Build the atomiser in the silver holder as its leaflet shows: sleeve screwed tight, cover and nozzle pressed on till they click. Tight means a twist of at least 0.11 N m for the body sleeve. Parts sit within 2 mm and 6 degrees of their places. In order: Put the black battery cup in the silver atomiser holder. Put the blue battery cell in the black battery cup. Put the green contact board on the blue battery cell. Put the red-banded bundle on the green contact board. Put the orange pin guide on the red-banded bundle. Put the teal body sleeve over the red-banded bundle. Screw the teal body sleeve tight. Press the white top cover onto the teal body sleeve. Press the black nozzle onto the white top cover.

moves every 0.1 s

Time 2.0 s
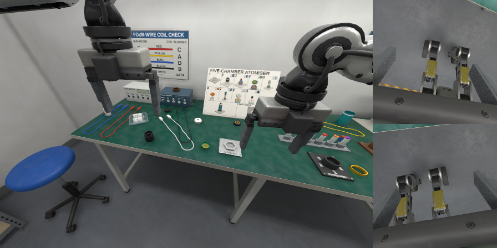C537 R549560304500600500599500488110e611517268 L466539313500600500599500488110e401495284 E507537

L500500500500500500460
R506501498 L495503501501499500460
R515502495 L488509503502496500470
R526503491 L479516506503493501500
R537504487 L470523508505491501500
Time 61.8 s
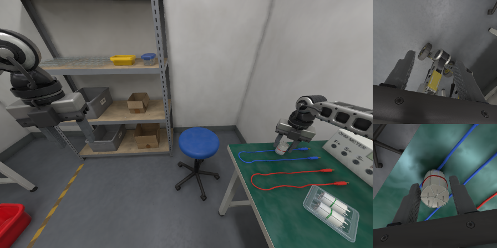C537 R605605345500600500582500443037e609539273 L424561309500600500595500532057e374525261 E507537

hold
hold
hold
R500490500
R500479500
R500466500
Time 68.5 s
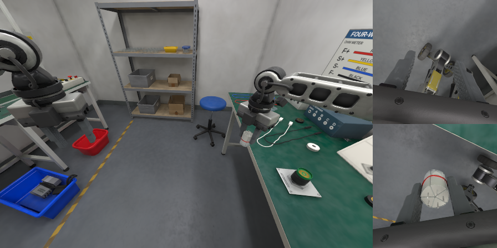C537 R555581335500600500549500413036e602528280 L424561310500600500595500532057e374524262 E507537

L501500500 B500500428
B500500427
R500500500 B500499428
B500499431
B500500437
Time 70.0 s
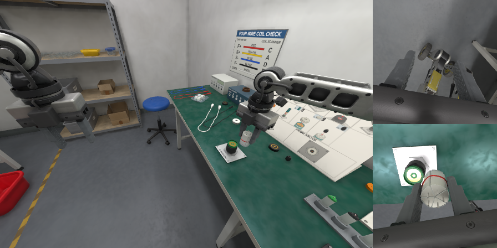C537 R554581335500600500549500413036e602528280 L424561309500600500595500532057e374525261 E507537

hold
R507500493500501500500
R513501486500502500500
R511506487
R506510493
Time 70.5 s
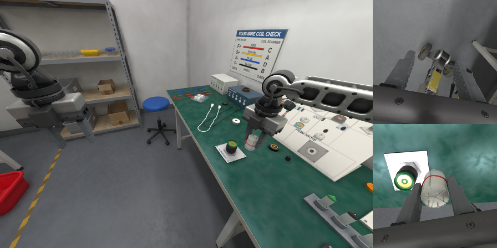C537 R558583330500600501548500412036e606528276 L424561310500600500595500532057e374525261 E507537

R502508497499500500500
hold
hold
hold
R494500509
R488501518
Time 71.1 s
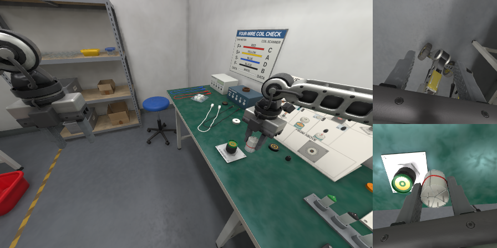C537 R558584331500600500548500412036e605529277 L424561310500600500595500532057e374525261 E507537

R483502524
R481502526
R482501524
R486501519
R493503510
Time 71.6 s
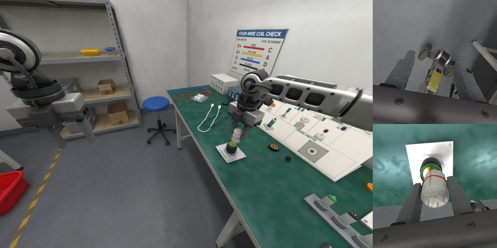C537 R549585344500600499548499412036e593530287 L424561309500600500595500532057e374525261 E507537

R498504503
R500504500
R500503500
hold
hold
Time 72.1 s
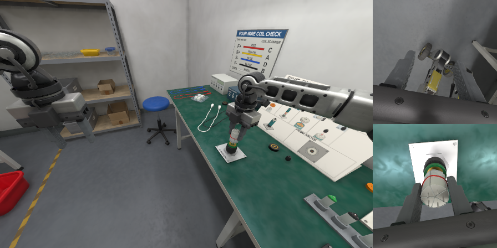C537 R548587345500600500548500412036e592531287 L424561309500600500595500532057e374525261 E507537

hold
R500502500
R500504500
R500505500
R500505500
R500505500
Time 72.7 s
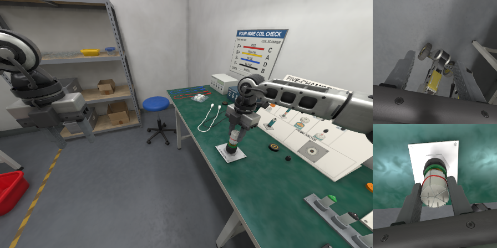C537 R548589345500600500548500412036e592532287 L424561309500600500595500532057e374525261 E507537

R500505500
R500505499
R500505499
R500504500
hold
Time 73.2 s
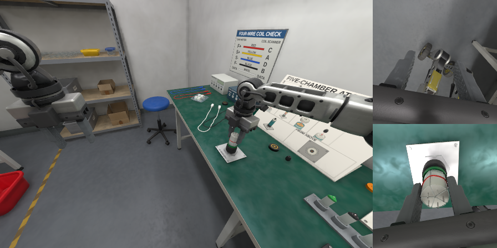C537 R548591344500600500548500412036e592533287 L424561309500600500595500532057e374525261 E507537

hold
E498500
E483503
E454507
E420512
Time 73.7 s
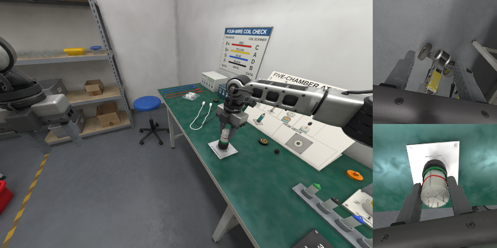C538 R535591349500600500557500418036e585532297 L415561301500600500591500542057e371524248 E500538

E390516
E373518
E371518
E385517
E413513
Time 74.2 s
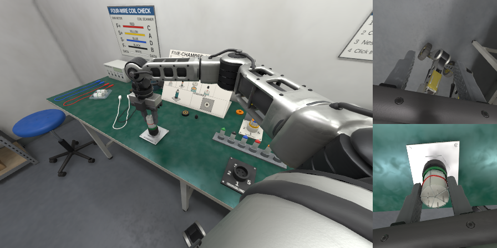C543 R460589350500600500593500464036e530531335 L388559242500600500551500586057e381522173 E466542

E448508
hold
hold
hold
hold
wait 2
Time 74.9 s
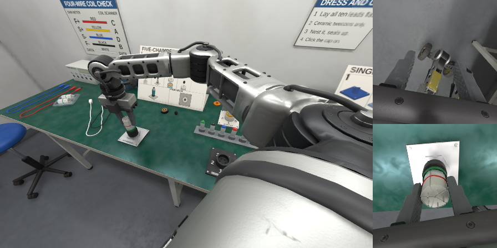C545 R439588341500600500598500482036e511530339 L388559223500600500535500594057e393522153 E456544

R500501500500500500513
hold
hold
hold
R500497500
R500488500
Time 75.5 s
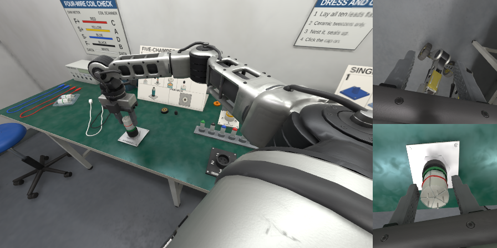C545 R439588341500600500598500482049e511530339 L388558223500600500535500594057e393522153 E456544

R501478501500500501529
R503467502
R508463504500501500500
R524474510
R540489517500502500500
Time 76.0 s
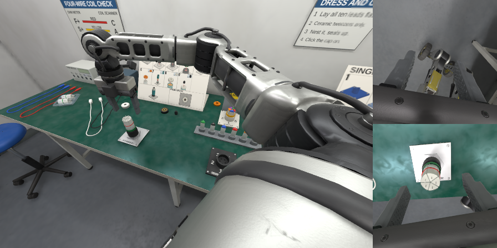C544 R444573344500600500598501481078e517523341 L388559223500600500535500594057e393522154 E456544

R548497521
R548498521499502499500
R548498520499503499500e545498502
R548498521
R549498521500502500500
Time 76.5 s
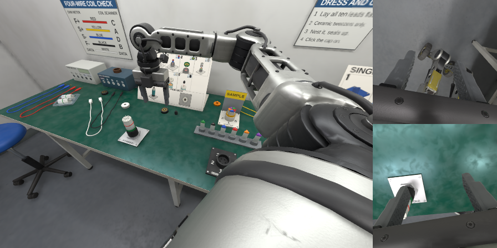C545 R471572355499600500597500477078e542523343 L388558223500600500535500594057e393522153 E456544

R549498521500502500500
R548498520500502499500
R548499520500502499500
R548499521500503500500
R549498521500503500500
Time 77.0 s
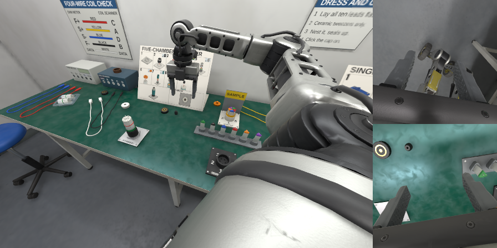C545 R497571367499600500596501473078e563526338 L388558223500600500535500594057e393522153 E456544

R549498521500502499500
R548498521500502499500
R548498521500502500500
R548499521500502500500
R547499520500502499500
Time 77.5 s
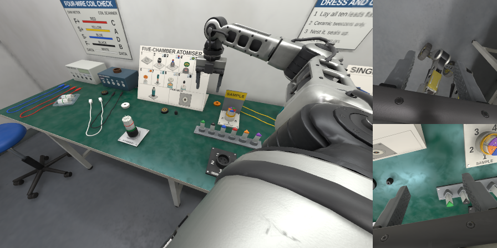C545 R522570377499600500595501469078e578528331 L388558223500600500535500594057e393522153 E456544

R543498518500502499500
R533498514500502500500
R522499509
R510500505
hold
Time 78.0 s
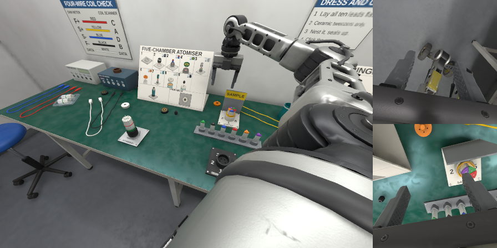C545 R540569385499600499594501467078e582529328 L388558223500600500535500594057e393522153 E456544

hold
hold
hold
R500500501500500500487
R503502509
R507504519
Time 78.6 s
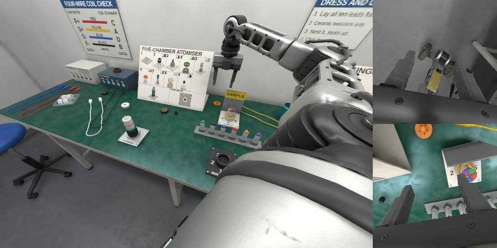C545 R540569387499600499594500467065e581529329 L388558223500600500535500594057e393522153 E456544

R509506528501500499500
R510508532e481496511
R509513528e482496511
R507517522
R504522514
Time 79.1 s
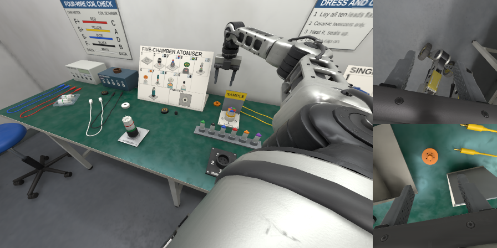C545 R545574400500600500594500467065e572528335 L388559223500600500535500594057e393522153 E456544

R502525508
R501528504
R500529501
R500530500
R500529500
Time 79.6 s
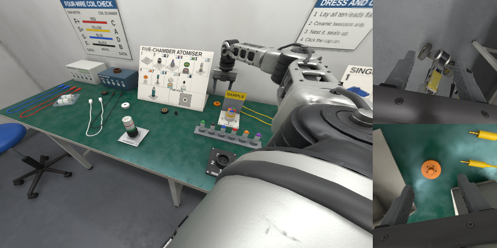C545 R546591403500600500594500467065e570531336 L388559223500600500535500594057e393522153 E456544

R500526500
R500521500
R500512500
hold
hold
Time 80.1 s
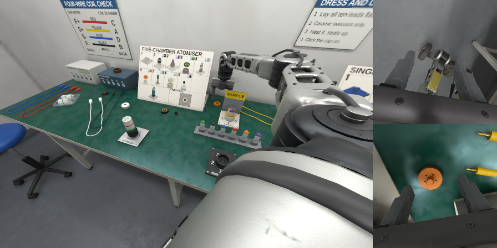C545 R546600403500600500594500467065e569534336 L388559223500600500535500594057e393522153 E456544

hold
R498508501
R497516501
R497519501
R499516500
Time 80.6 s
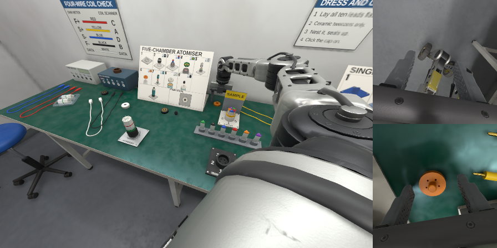C545 R545606404500600500594500467065e567536337 L388559223500600500535500594057e393522153 E456544

R500509500500501500500
hold
hold
R500500500500500500466
hold
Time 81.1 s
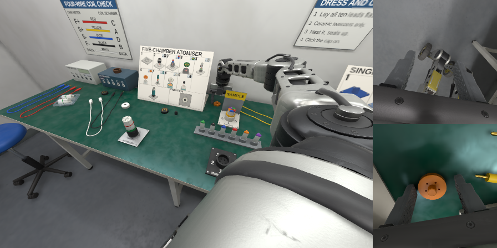C545 R545608404500600500594500466042e567536337 L388559223500600500535500594057e393522153 E456544

hold
R500500500
hold
R500500500500500500492
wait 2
R500490500
R501477500
R501464499
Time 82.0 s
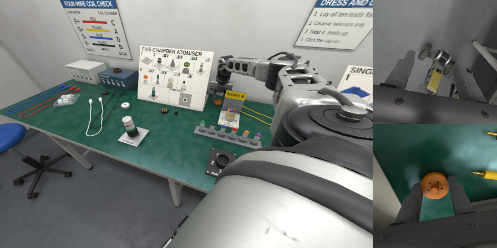C545 R545603404500600500594500466038e568535336 L388559223500600500535500594057e393522153 E456544

R502455499
R502449499
R501449498
R497454492
R492463484
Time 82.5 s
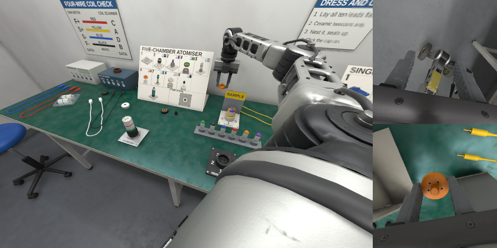C545 R545577402500600500594500466038e571529335 L388559223500600500535500594057e393522153 E456544

R484475472
R476486463499499500500
R468494463499497500500
R461498467499496501500
R455501471499495501500e493496503
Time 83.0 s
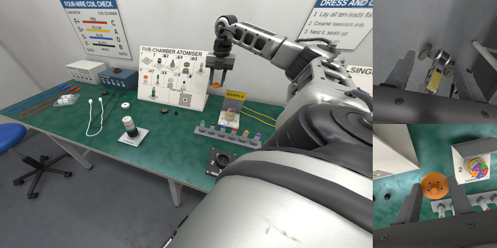C545 R530569384500600501595500469038e577528331 L388559223500600500535500594057e393522153 E456544

R452503474499495500500e487494507
R451503476500494500500
R452503476500494501500
R453503476499494501500
R453504476499494500500
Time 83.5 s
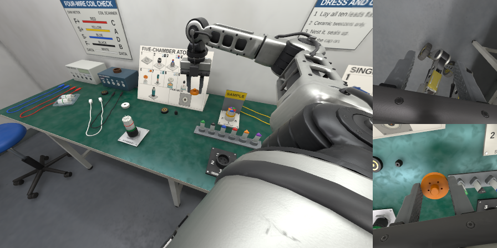C545 R504570371500600500598500480038e567526337 L387558223500600500535500594057e393522153 E456544

R452503476500494500500
R452502476500494501500
R453503476500494501500e466495509
R453503476500494500500e462495508
R452502476500494500500e459497506
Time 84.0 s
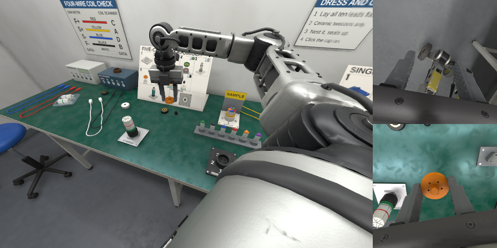C545 R478572357501600500600499491038e548524342 L388559223500600500535500594057e393522153 E456544

R453503476500494501500e460496503
R455502477500494501500
R458501479500494500500
R467502483500496500500
R477502488500497501500
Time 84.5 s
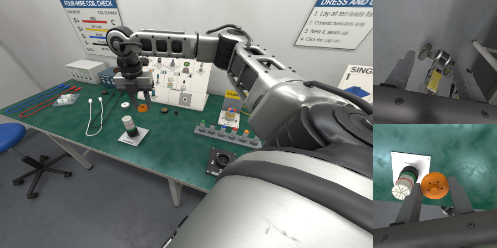C545 R455573345501600500600499501038e527522343 L388558223500600500535500594057e393522153 E456544

R489501494
R497500499
hold
hold
R493501499 Le500496500
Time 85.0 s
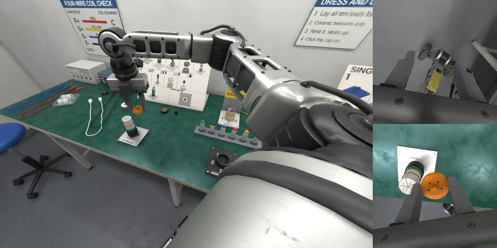C545 R452573344500600500600500503038e524522342 L388558223500600500535500594057e393522153 E456544

R485502497500501499500
R478504495
R475505495500501500500
R478503496
R484502497
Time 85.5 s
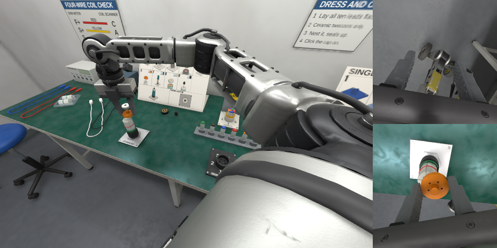C545 R441576342501600500600499501038e513524339 L388560223500600500535500594057e393522153 E456544

R491503498
R497505499
R500505500
R501503501
hold
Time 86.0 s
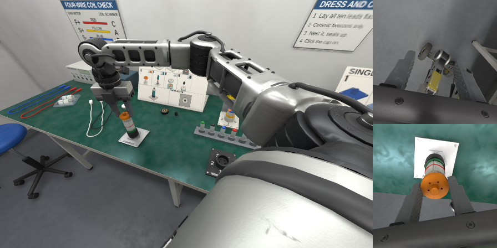C545 R439578341500600500600500501038e511525339 L387560223500600500535500594057e393522153 E456544

R500501500
hold
hold
R500500500500501500500
R500501500
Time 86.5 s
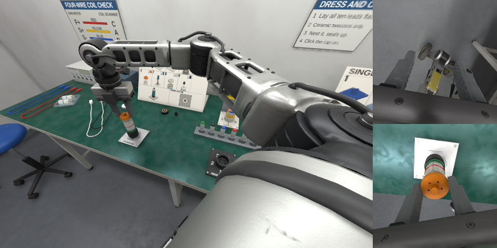C545 R439579341500600500600500501038e511525339 L388560223500600500535500594057e393522153 E456544

R500503500
R500505500
R500505500
R500504500
R500504500
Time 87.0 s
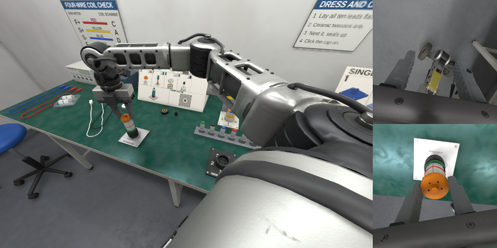C545 R439581341500600500600500501038e511526339 L388560223500600500535500594057e393522153 E456544

R500505500
R500504500
R500502500
hold
hold
R500501500500500500514
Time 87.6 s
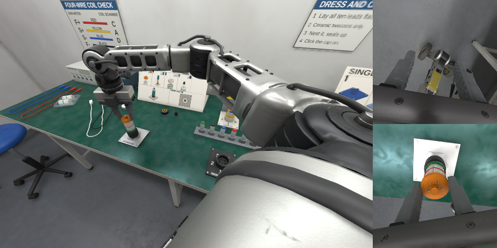C545 R439582341500600500600500501038e511527339 L387560223500600500535500594057e393522153 E456544

hold
hold
hold
R500494500
R500484500
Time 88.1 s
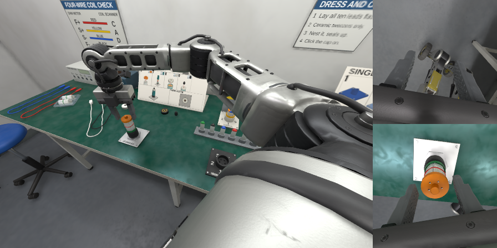C545 R439581341500600500600500501052e511526339 L388560223500600500535500594057e393522153 E456544

R506477502500501500517
R516476506500504500500
R530483511500507500500
R542493516500509500500
R549499518500510500500
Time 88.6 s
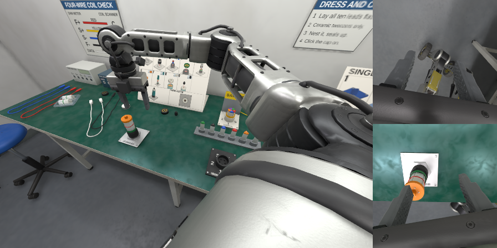C545 R454572347500600500599500489069e523523342 L387560223500600500535500594057e393522153 E456544

R550501519500510500500
R550501519500511500500
R550501519500511500500
R550501519500510500500
R550502519500511499500
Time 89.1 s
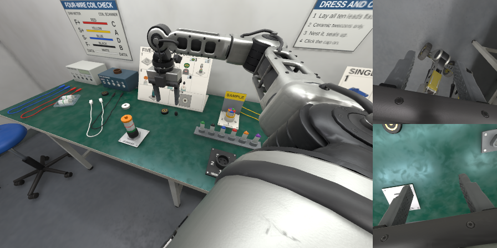C545 R482573358499600501595501469069e550525342 L387560223500600500535500594057e393522153 E456544

R551502519500511499500
R551502518499510500500
R549501518499510500500
R547501518500510499500
R538504515500508499500
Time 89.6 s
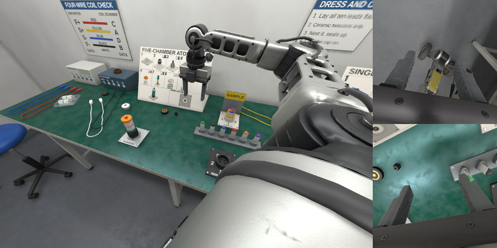C545 R508574368500600500587500451069e571528335 L387560223500600500535500594057e393522153 E456544

R523509509500505500500
R509509504
R502505501
R500501500
R500500500500501500500
